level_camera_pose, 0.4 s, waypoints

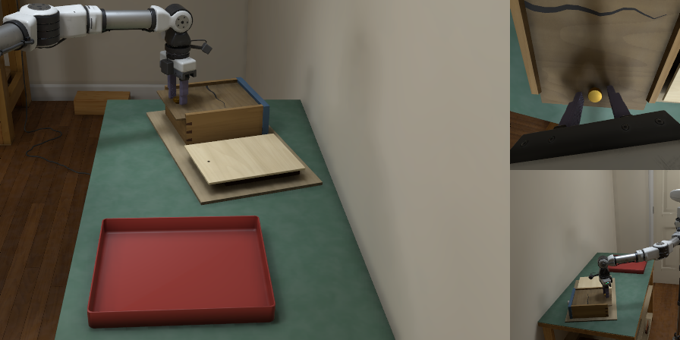R -184 759 1799, -1 100 0, 64 1 -77, 44. Base. Camera 865, 2 48 88, 100 -4 0
R454690700499600500564501423044 B500500500

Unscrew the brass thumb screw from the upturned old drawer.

R454690700499600500563501423004
